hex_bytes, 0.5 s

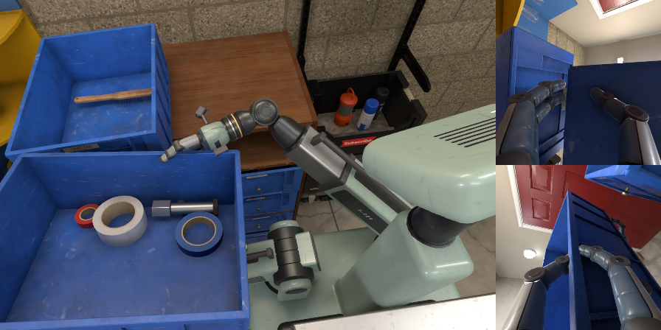R -203 574 397, -90 13 -42, -1 94 33, 15, tips 0 -9 145, 12 7 146, -12 40 145. L -478 745 317, -42 -76 50, 8 -58 -81, 36, tips 0 26 145, 12 -27 146, -12 -27 146. Camera 2017, -3 84 55, 100 4 0

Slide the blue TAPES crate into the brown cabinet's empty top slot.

800800800800800800FEB80080080080080080080080080080380781D800800800AE8800818807800800800800800800
